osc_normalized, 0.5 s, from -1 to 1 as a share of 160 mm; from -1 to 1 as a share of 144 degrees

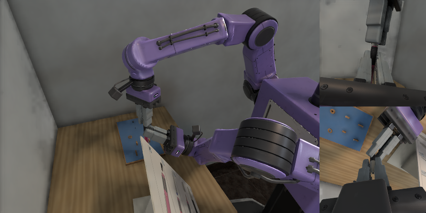R 534 -97 215, -1 1 -100, -72 69 1, 12. L 526 -95 172, 89 -14 42, -15 -99 0, 12. Base. Camera 536 384 585, -9 -83 -55, -99 11 -1

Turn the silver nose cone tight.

[0.004, 0.001, -0.001, 0.000, 0.000, 0.006, 0.42, 0.000, 0.000, 0.000, 0.000, 0.000, 0.000, 0.99, 0.000, 0.000, 0.000]
